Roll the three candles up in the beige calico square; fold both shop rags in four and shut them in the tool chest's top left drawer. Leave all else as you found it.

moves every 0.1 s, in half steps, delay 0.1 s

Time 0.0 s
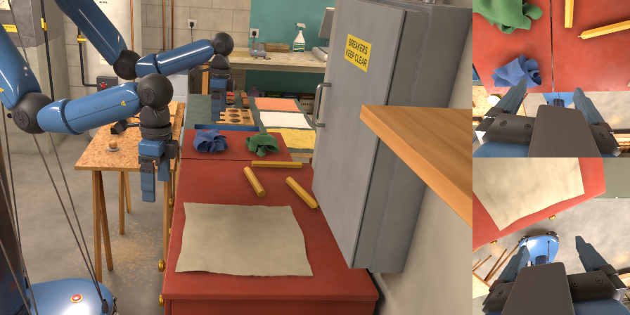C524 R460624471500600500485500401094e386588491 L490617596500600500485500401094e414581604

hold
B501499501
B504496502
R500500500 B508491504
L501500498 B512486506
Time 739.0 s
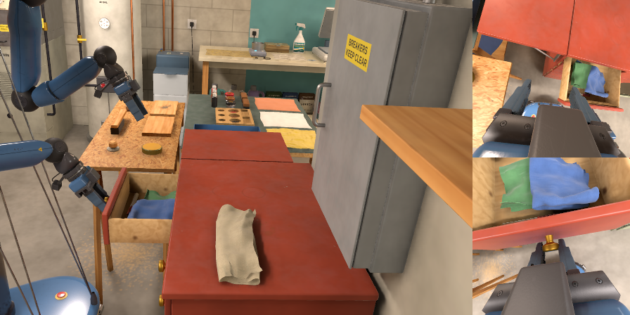C524 R410680544561579504506500400029e325613483 L424627609554584491506486401078e323616612

R534498502
R536498501
R536498501
R538500501
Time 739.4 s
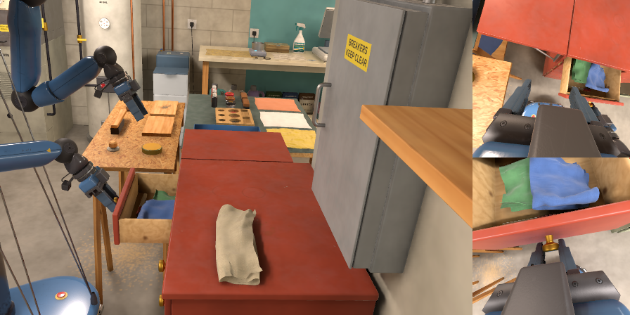C524 R417680544561579504506500400029e325614487 L424627609554584491506486401078e323616612

R540500501
R540500501
R538500501
R540500501
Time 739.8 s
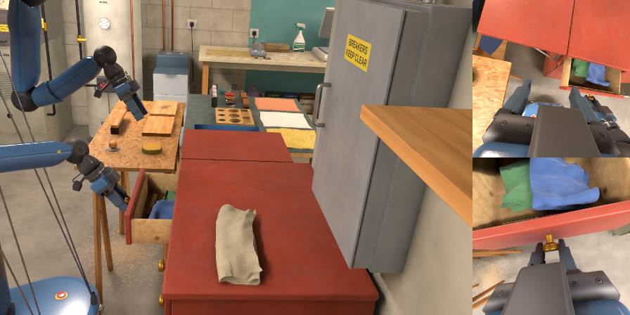C524 R426680545561579504506501400029e329616494 L424627609554584491506486401078e323616612

R540500501498500500500
R540500501
R540500501
R540500501
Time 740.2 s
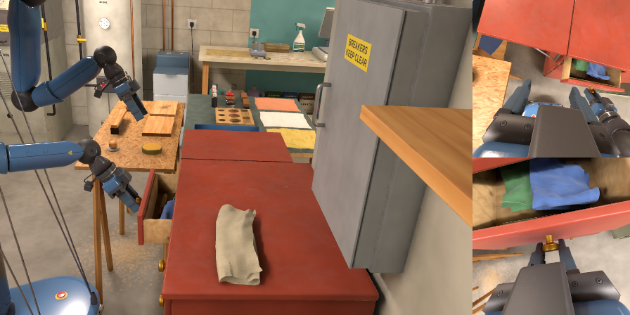C524 R434680545561579504506501400029e333617498 L424627609554584491506486401078e323616612

R538500501
R536500501
R536500501
R534500502
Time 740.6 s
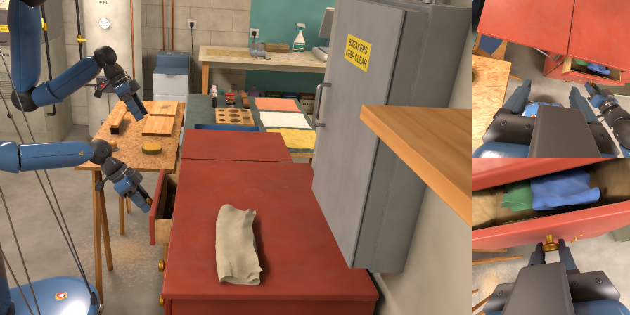C524 R443680546561579504506501400029e340617503 L424627609554584491506486401078e323616612

R532500502
R530500502
R528500502500500502500
R526500502
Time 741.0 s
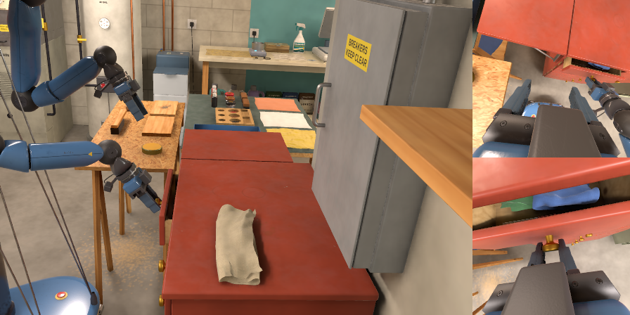C524 R449680546561579504506500400029e345618506 L424626609554584491506486401078e323616612

R524500500
R522500500
R518500501
R516500501
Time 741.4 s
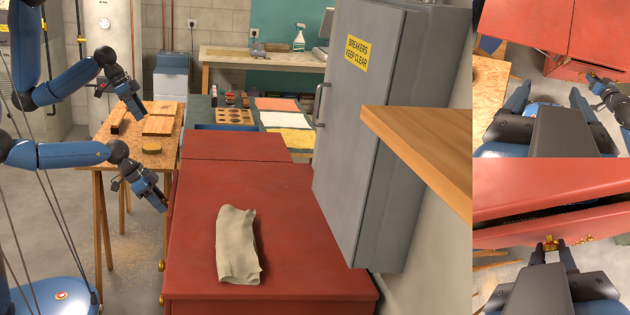C524 R454680547560580504507501400029e349617508 L424627609554584491506486401078e323616612

R512500501
R508500499
R500500500
R494500498
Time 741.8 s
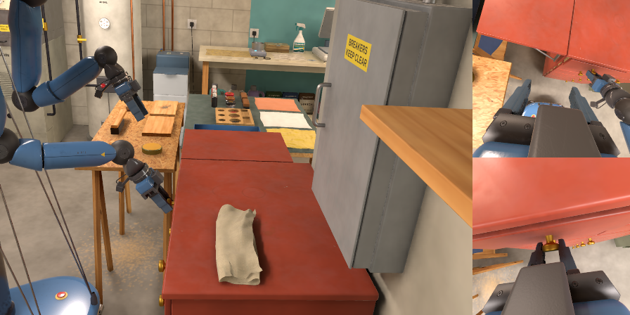C524 R457680547561579504507501400029e351617509 L425627609553584491506486401078e323617612

hold
hold
R482500499
hold
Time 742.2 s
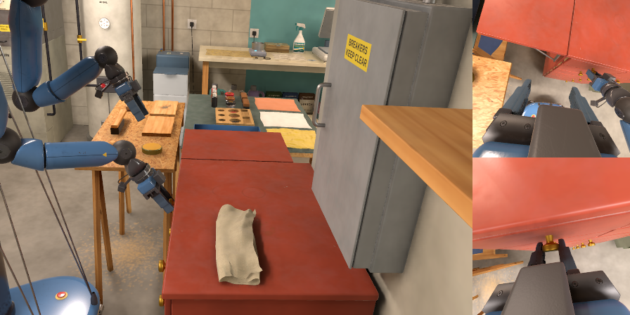C524 R458680547561579504507501400029e352617509 L425627609553584491506486401078e323617612

hold
R486500499
R490500499
R494500498
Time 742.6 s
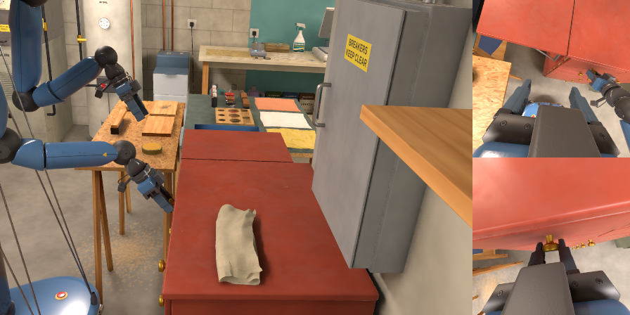C524 R458680547561579504506501400029e352617509 L424627609553584491506486401078e323616612

R496500498
R500500500
R502500500
R506500500
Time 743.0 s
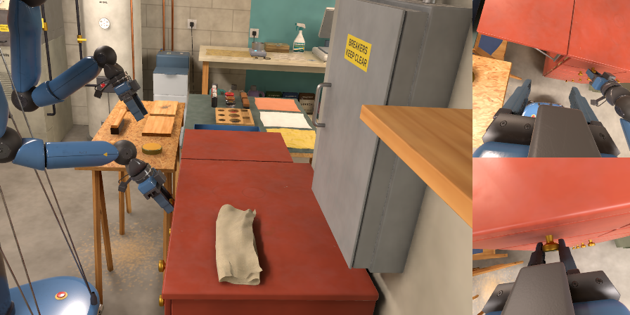C524 R459680547560580504506501400029e353617510 L424627609554584491506486401078e323616612

R508500499
R510500499
hold
hold
R504500500500500498530
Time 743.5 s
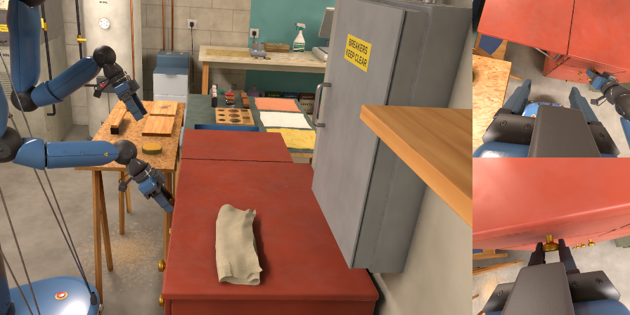C524 R459680547560580504507501400029e353617510 L424626609554584491506485401078e323616612

R498500500
hold
hold
hold
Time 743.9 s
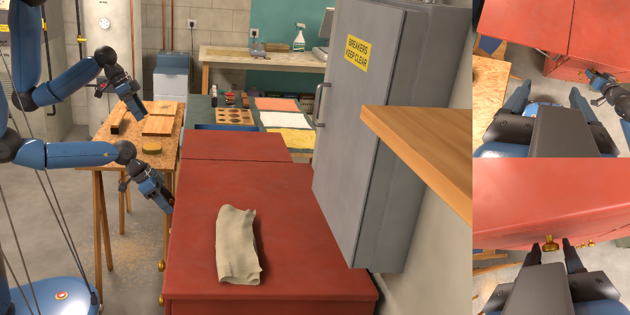C524 R459680547561579504506501400052e353617510 L424627609554584491506486401078e323616612

hold
hold
hold
hold
